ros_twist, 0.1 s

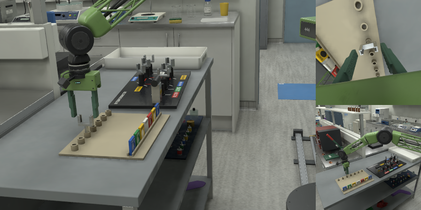R 1124 218 82, 0 0 -100, 88 -47 0, 62. Base. Camera 1199 1561 546, -21 -92 -32, -97 24 -6

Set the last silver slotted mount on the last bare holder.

twist: {linear: {x: -0.002, y: 0.002, z: -0.060}, angular: {x: 0.00, y: 0.00, z: 0.00}}
gripper: {position: 0.062}
cmd_vel: {linear: {x: 0.000, y: 0.000}, angular: {z: 0.00}}
